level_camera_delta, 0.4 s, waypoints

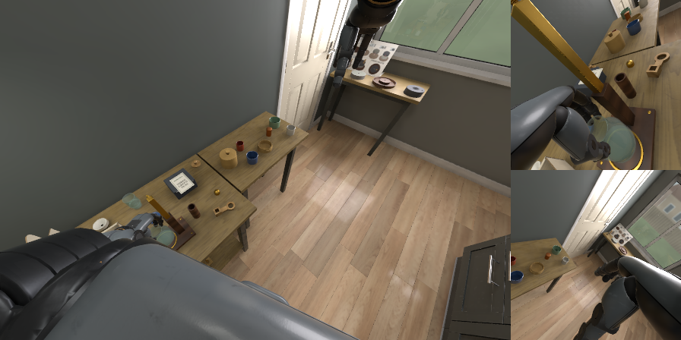R 203 170 442, 0 100 0, 37 0 93, 96, tips 17 -13 122, 29 106 124, 6 107 125, -18 107 121. L -386 663 229, -1 100 3, 4 3 -100, 40, tips 17 -16 123, 26 -72 125, 6 -72 124, -14 -43 57. Base. Head 22 51. Camera 1578, 0 78 63, 100 0 0

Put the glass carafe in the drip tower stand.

R500500500 L496512497498500501485t502480497i499510498m500509498r500500500
